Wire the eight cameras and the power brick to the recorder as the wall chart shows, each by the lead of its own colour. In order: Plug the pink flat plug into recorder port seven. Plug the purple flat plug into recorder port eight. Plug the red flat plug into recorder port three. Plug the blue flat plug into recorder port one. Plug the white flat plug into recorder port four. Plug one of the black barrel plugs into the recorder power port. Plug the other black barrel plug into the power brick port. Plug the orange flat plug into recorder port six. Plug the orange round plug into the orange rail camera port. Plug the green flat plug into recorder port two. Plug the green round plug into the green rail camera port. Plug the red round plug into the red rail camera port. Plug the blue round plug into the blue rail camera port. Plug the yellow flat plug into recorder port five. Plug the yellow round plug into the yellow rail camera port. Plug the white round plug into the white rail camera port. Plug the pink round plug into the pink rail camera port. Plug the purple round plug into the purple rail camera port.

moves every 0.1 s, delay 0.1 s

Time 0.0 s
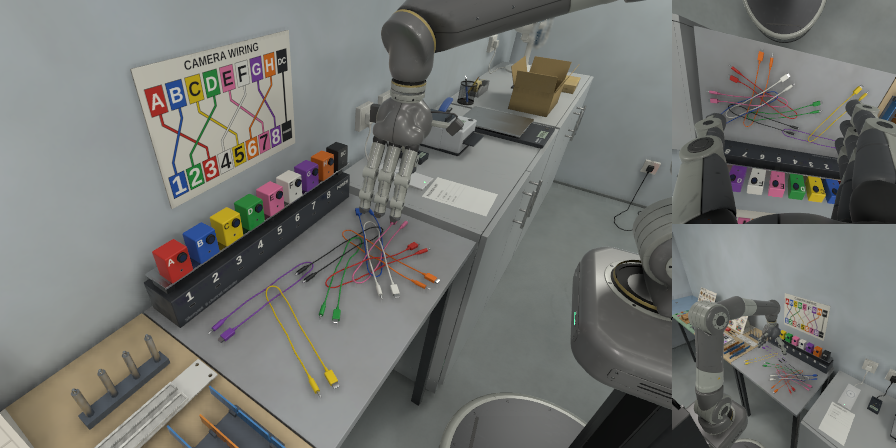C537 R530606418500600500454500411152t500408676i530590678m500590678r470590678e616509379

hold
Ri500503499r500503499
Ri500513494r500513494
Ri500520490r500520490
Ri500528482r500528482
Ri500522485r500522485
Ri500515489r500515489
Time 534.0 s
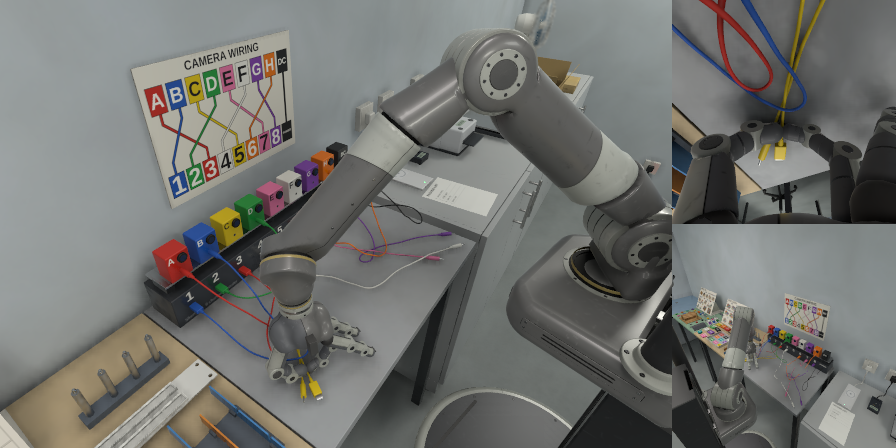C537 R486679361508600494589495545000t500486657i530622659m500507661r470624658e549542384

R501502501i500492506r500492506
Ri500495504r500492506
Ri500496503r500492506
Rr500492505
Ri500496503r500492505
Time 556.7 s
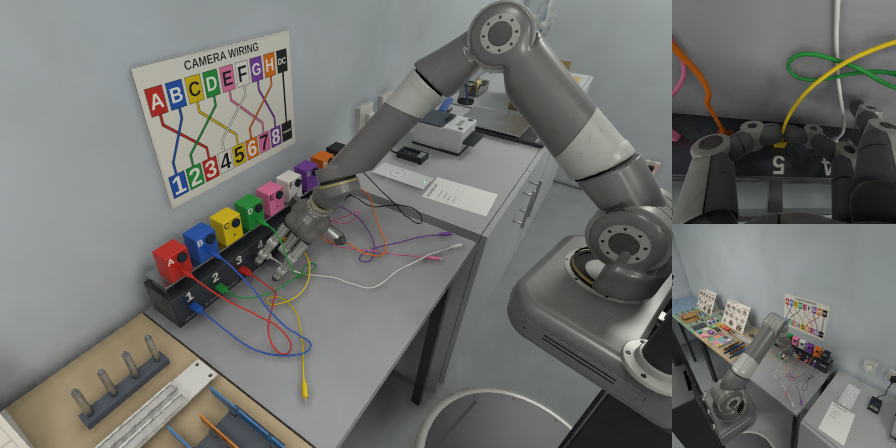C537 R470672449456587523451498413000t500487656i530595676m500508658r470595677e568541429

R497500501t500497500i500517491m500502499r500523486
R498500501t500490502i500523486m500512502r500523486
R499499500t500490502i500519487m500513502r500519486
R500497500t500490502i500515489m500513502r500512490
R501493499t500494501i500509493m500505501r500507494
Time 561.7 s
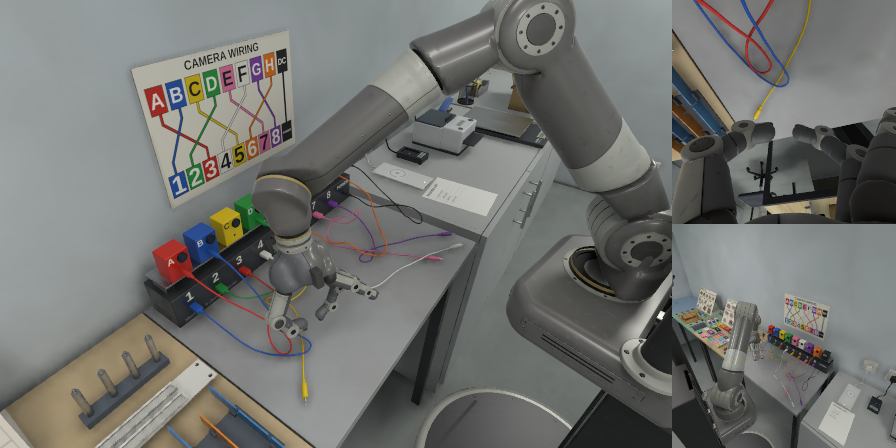C537 R487655365511598487589496546020t500477658i530625657m500521660r470625657e559531388

R493527469502524502500
R496524480501513501500e490508480
R498518491500506501500e494506485
R500511498e497503492
R500505501
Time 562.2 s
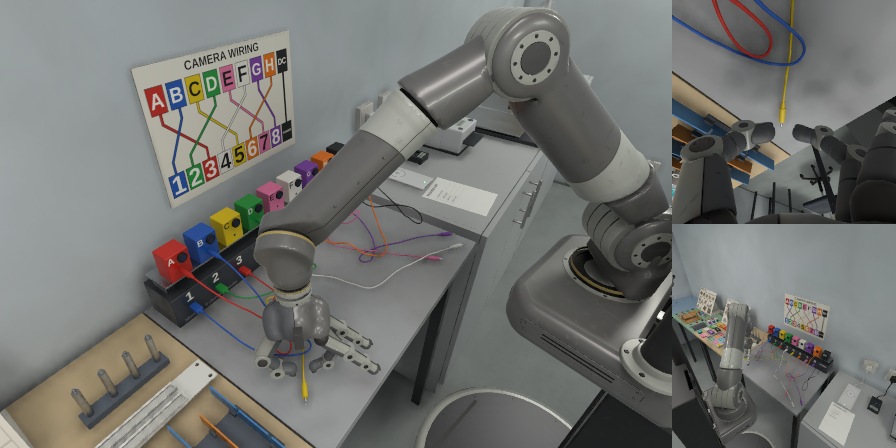C537 R484668353505599486599497515020t500477658i530625657m500521660r470625657e554535379

R500501501
hold
hold
R501508501e497503495
R501517501501501500500e494507489
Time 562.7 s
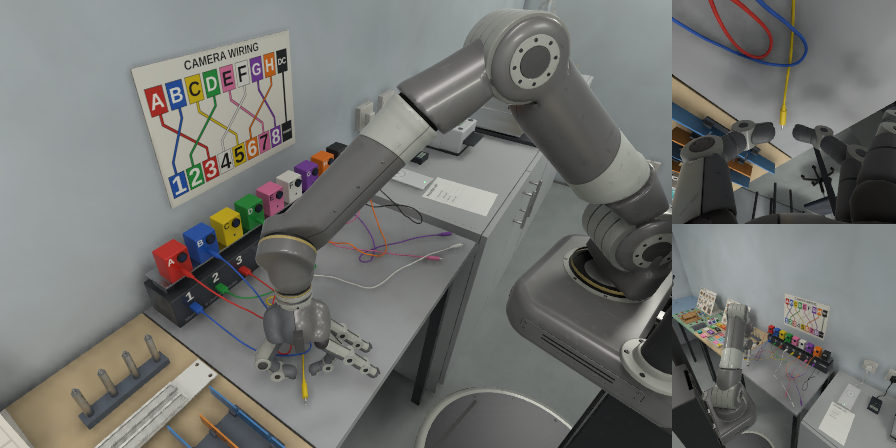C537 R485670353505599486599497515020t500477658i530625657m500521660r470625657e554536378

R500518500e494508488
R500515500e495506489
R501512500e496505491
R501510500e497504493
R500507500e498503494
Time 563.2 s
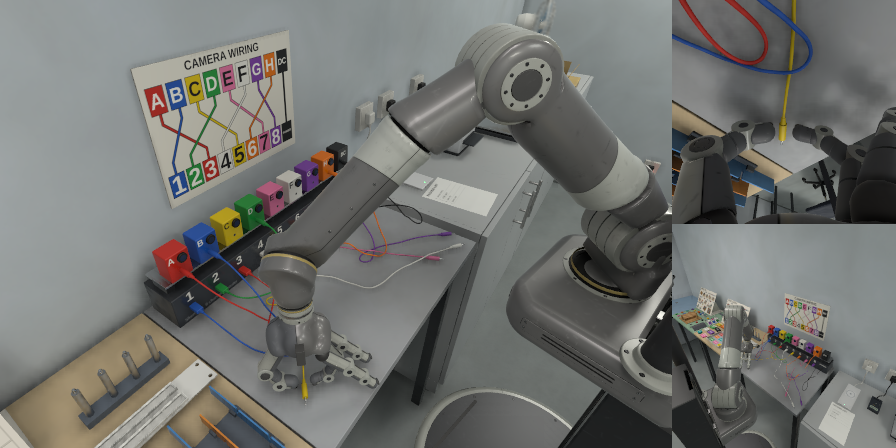C537 R485678353505599487599497514020t500477658i530625657m500521660r470625657e551540372

R500505500e498502494
Re499501496
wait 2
Rt500503500m500496500
Rt500504500m500495500
Rt500504500m500495500
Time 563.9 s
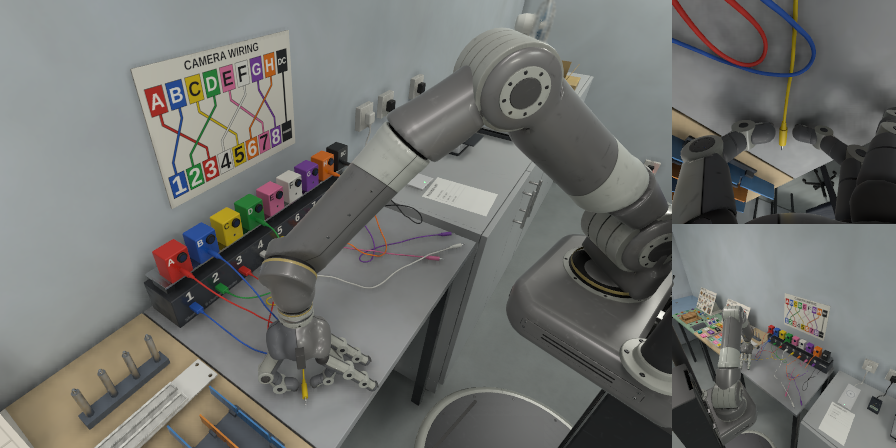C537 R485679353505599487599497514016t500479658i530625657m500518660r470625657e550540371

Rt500504500m500495500
Rt500503500m500495500
Rt500503500m500495500
Rt500504500m500495500
Rt500504500m500498500
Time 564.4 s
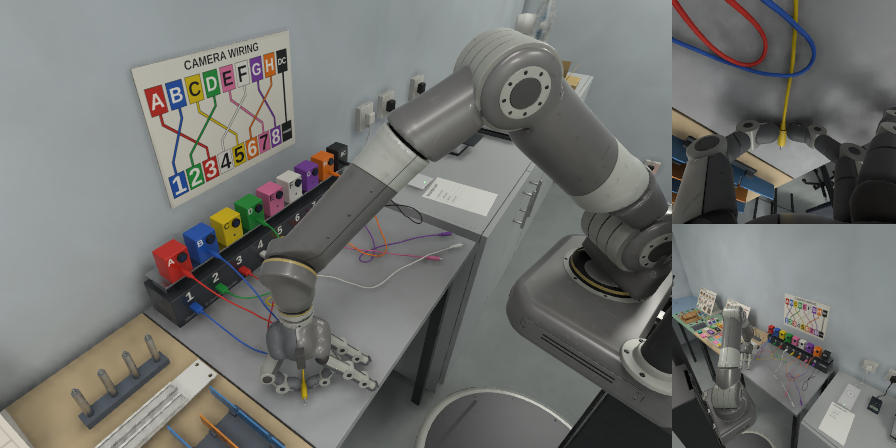C537 R485679353505599487599497514006t500483658i530625657m500512660r470625657e550540371

Rt500501499i500499501m500497498r500499501
Rt500501498i500497502m500495496r500495504
Rt500502498i500496504m500493496r500493506
R500497500i500496503r500493506
R500493500t500503499i500494505m500495499r500494505
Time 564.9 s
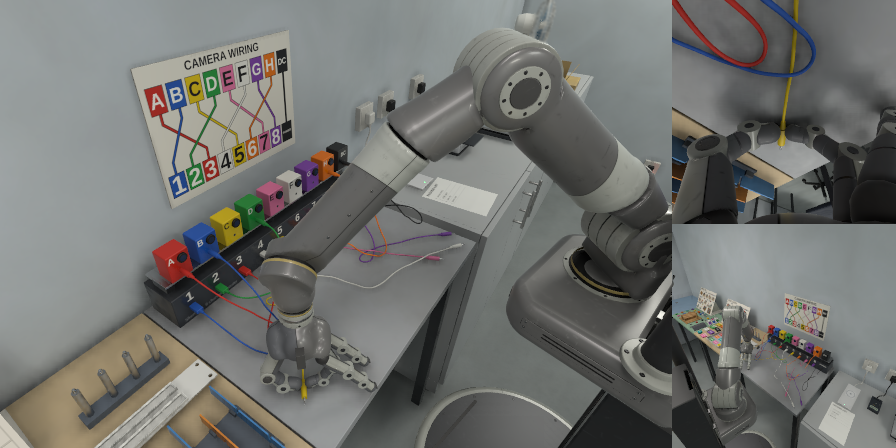C537 R485679353505599487599497514003t500484657i530622660m500510659r470620661e550540371

R500490500m500495498r500495504
R500489500t500504498i500493505m500494497r500495503
R500488500t500505498m500493497r500495503
R500486500i500495504m500492496r500495503
R500483500t500506497i500494504r500495503
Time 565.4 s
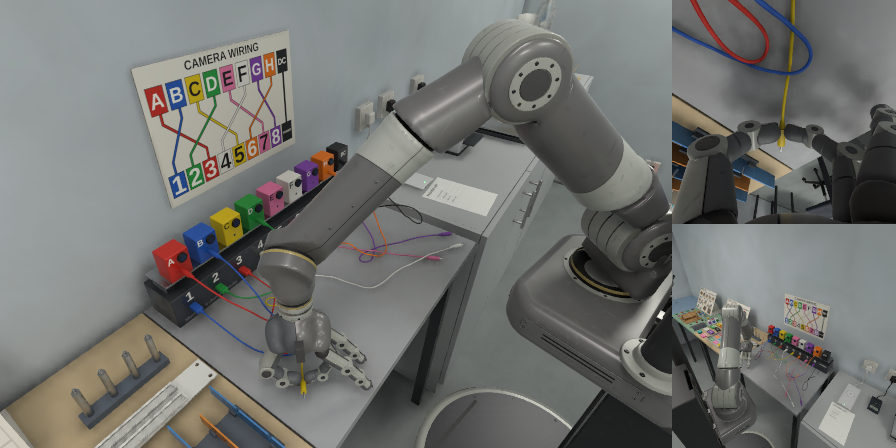C537 R485673353505599487599497514003t500484658i530613666m500510660r470612667e553537371

R500482501i500494504m500490495r500494504
R500486501t500507496i500496502m500489494r500494504
R500489500i500496502r500495503
Rt500508496i500495503m500488493r500495503
Ri500493504m500487493r500495502
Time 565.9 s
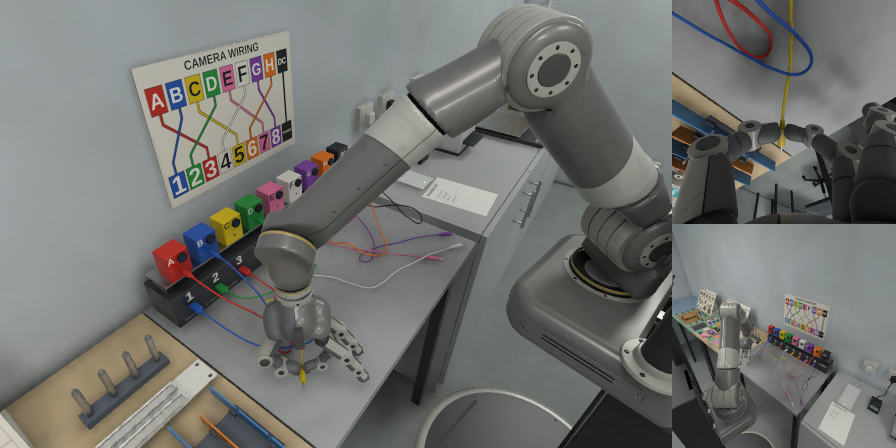C537 R484666353505599487599497514002t500484658i530606670m500510660r470604671e556533371

R500500500t500509495i500493504m500486492r500495503
hold
R501500501t500510495i500497501m500485491r500497502
R507500502500496500500t500510494i500501499m500484490r500501499
R513501504501491501500t500511494i500504498r500503498
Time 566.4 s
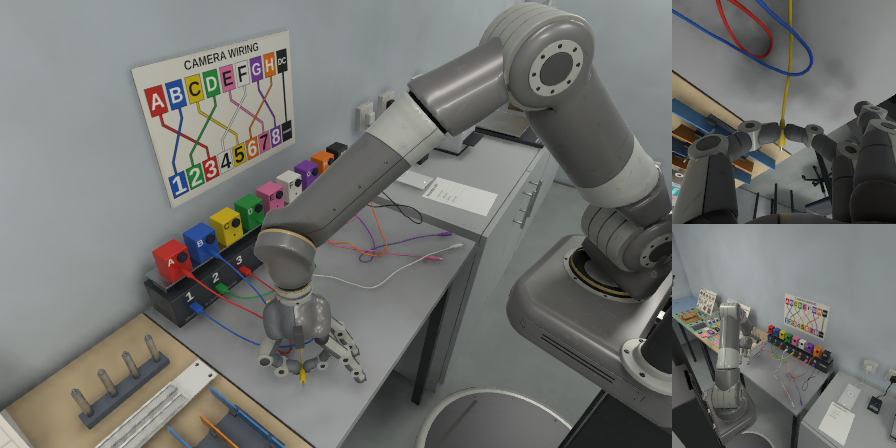C537 R485666354505599487599497515002t500484658i530598675m500510661r470599675e557533371

R520501506502486501500t500511493m500483489r500505497
R525501508503482501500i500504498m500482488
R529502510503480501500t500512493m500481488
R531503511503478501500
R530502513504477501500t500513492i500499500m500480487
